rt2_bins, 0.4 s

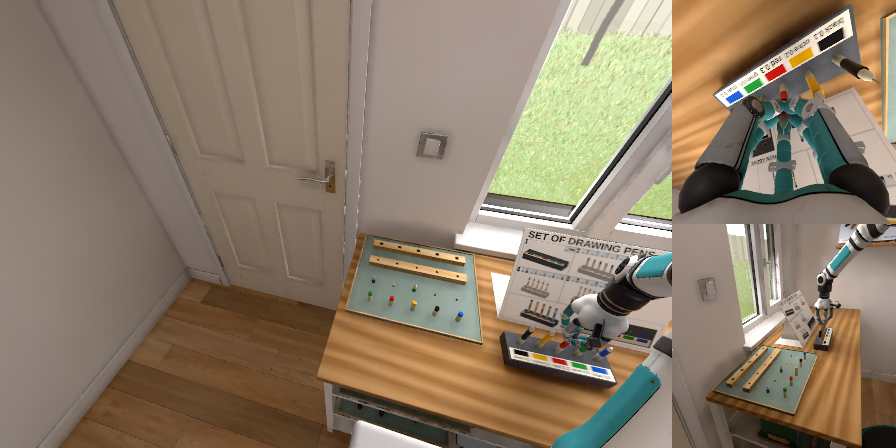R 527 -283 129, 0 0 -100, 99 15 0, 8, tips 0 -13 147, 11 -3 147, 7 9 147, -7 9 147, -12 -4 147. Base. Camera 22 208 845, 70 21 -68, 28 -96 0

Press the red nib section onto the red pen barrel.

0 128 128 124 128 128 128 255 128 128 128 128 128 128 128 128 128 128 128 128 128 128 128 128 128 128
